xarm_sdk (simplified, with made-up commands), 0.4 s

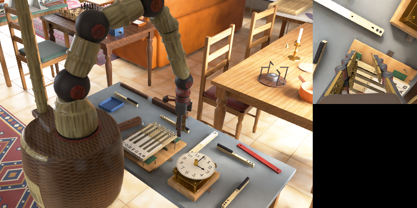R 527 -74 120, -1 1 -100, -78 -62 0, 38. Base. Camera -385 -969 1095, 54 64 -54, 77 -64 2
arm.set_servo_cartesian([527.5, -73.6, 119.9, 179.9, 0.4, -51.7])
arm.set_gripper_position(242)
base.move(0.0, 0.0, 0.0)

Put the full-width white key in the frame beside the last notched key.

arm.set_servo_cartesian([561.3, -85.2, 122.1, 180.4, 0.2, -84.9])
base.move(0.1, 0.0, 0.0)
